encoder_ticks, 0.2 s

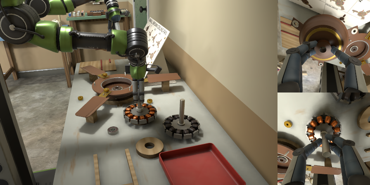R joints 5 3 80 38 -79 92, 484 -199 92, -1 -4 -100, -24 -97 5, 3, tips 0 -11 145, 12 12 146, -12 7 146. L joints 13 1 103 39 -102 97, 471 250 217, -1 4 -100, 20 -98 -4, 33, tips 0 25 145, 12 -24 147, -12 -25 146. Torso joints 833. Base. Camera 312 -995 526, 19 87 -45, 97 -23 -4
2110,2079,2955,2478,1152,3096,3,0,-11,145,12,12,146,-12,7,146,2201,2060,3214,2488,890,3148,33,0,25,145,12,-24,147,-12,-25,146,833,0,0,2048

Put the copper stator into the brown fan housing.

2109,2067,3010,2474,1119,3123,0,0,9,134,12,-8,137,-12,-8,139,2201,2059,3218,2488,889,3148,18,0,-4,132,12,2,137,-12,0,136,833,0,0,2048
